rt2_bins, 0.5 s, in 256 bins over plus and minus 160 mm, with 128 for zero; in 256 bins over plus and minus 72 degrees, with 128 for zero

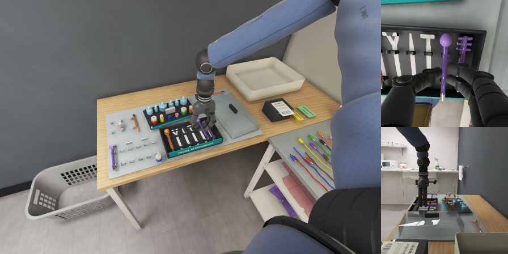R 700 -336 72, 0 0 -100, -6 -100 0, 7, tips 0 -16 176, 15 13 178, -15 14 178. Camera 131 -37 753, 63 -26 -73, -38 -93 0

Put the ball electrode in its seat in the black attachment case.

0 128 127 121 128 128 128 255 128 128 128 128 128 128 128 128 128
